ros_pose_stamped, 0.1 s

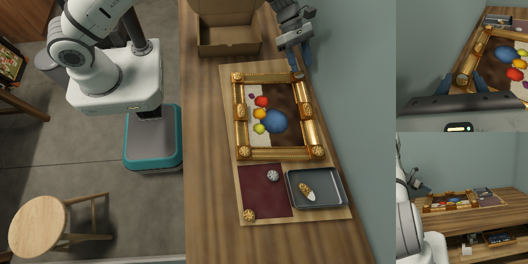R 99 730 83, 72 33 -62, 41 -91 -1, 50. Base. Camera 541 362 617, -39 -2 -92, 7 100 -6
pose: {position: {x: 0.0987, y: 0.7304, z: 0.0833}, orientation: {x: -0.879, y: -0.188, z: -0.428, w: 0.095}}
gripper: {position: 0.0499}
base: {forward: 0.0000, left: 0.0000, turn_left: 0.000}

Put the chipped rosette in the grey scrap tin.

pose: {position: {x: 0.0979, y: 0.7318, z: 0.0828}, orientation: {x: -0.879, y: -0.188, z: -0.428, w: 0.097}}
base: {forward: 0.0001, left: 0.0000, turn_left: 0.000}
